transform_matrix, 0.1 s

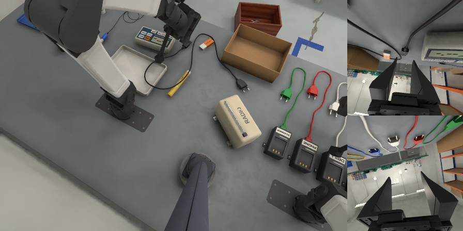R 356 -299 109, 92 12 -38, -11 99 4, 75. L 387 260 46, 61 -12 -78, 21 98 1, 38. Camera -102 19 590, 35 20 -91, 49 -87 0
right matrix: -0.383 -0.111 0.917 0.356 -0.003 0.993 0.119 -0.299 -0.924 0.043 -0.380 0.109; gripper: 0.075
left matrix: -0.761 0.212 0.614 0.387 0.172 0.977 -0.124 0.260 -0.626 0.012 -0.780 0.046; gripper: 0.038

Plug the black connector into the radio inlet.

left matrix: -0.752 0.213 0.624 0.390 0.173 0.977 -0.125 0.258 -0.636 0.015 -0.771 0.043
